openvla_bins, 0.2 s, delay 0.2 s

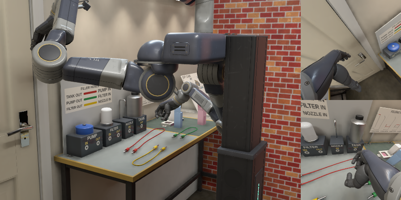R 45 107 1760, -42 90 -7, -49 -16 86, 19, tips 16 22 106, 17 70 107, 6 43 73, -10 40 65, -21 39 58. L -348 -165 1198, 0 98 18, 84 10 -54, 96, tips 15 12 123, 21 -106 124, 4 -106 125, -13 -107 122, -28 -104 102. Base. Camera 534, 1 -98 -18

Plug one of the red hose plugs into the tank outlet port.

109 140 106 131 102 120 49 129 127 128 128 129 128 128 128 129 128 128 129 128 128 128 128 128 128 128 128 128 255 128 128 128 128 128 128 128 128 128 128 128 128 128 128 128 128 128 128
